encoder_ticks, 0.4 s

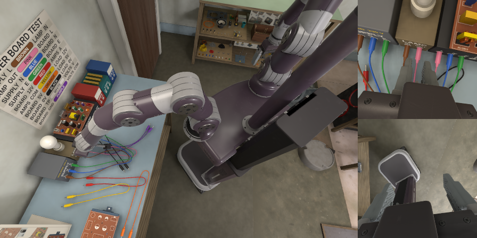R joints 52 -5 16 141 0 28 -31, 189 -353 226, 0 0 -100, -35 -94 0, 94. L joints 65 28 64 48 40 14 -55, 320 663 82, 34 37 -86, 73 -69 0, 21. Torso joints 760. Base. Camera -104 428 872, 35 -27 -90, -56 -83 4
2638,1988,2231,3650,2043,2369,1694,94,2787,2371,2777,2590,2502,2208,1423,21,760,0,0,2048

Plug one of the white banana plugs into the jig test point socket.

2638,1989,2231,3649,2044,2370,1692,94,2640,2306,2760,2768,2508,2074,1561,24,760,0,0,2048
